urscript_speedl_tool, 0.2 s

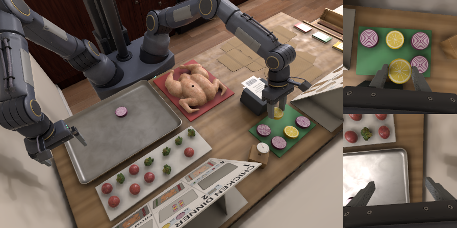R -384 588 277, 0 100 0, -83 0 -56, 110. L 359 659 455, 19 94 -28, -83 0 -56, 50. Base. Camera 742, -6 82 57, 100 7 0

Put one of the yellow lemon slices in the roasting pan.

speedl(in_tool([-0.002, 0.001, 0.000, 0.00, 0.00, 0.00]), a=5) # right
rq_move(0) # right
speedl(in_tool([-0.068, 0.167, -0.137, 0.00, 0.00, 0.00]), a=5) # left
rq_move(144) # left
set_base([0.000, 0.000, 0.00])
